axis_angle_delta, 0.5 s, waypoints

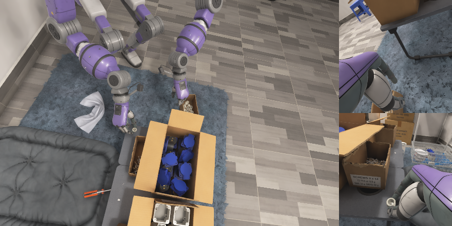R 552 -234 256, 41 21 -89, 52 -85 4, 6, tips 15 31 124, 16 60 126, 6 43 69, -10 42 61. L 524 45 206, -8 -2 -100, -98 18 8, 20, tips 15 -22 124, 15 -71 125, 7 -44 74, -10 -40 66. Camera 795 -353 970, -27 38 -89, 61 78 15

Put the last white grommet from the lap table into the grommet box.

right position: -0.3 -0.4 1.2; rotation: 0.50 0.50 0.70 0.1; gripper: 1.3; thumb: 0.0 -0.6 0.0; index: 0.0 0.6 0.0; middle: 0.0 0.0 0.1; ring: 0.0 0.0 0.0
left position: -0.1 -6.2 2.9; rotation: -0.72 -0.21 0.66 11.4; thumb: 0.0 0.0 0.0; index: -0.1 0.0 0.0; middle: 0.0 0.0 0.0; ring: 0.0 0.0 0.0
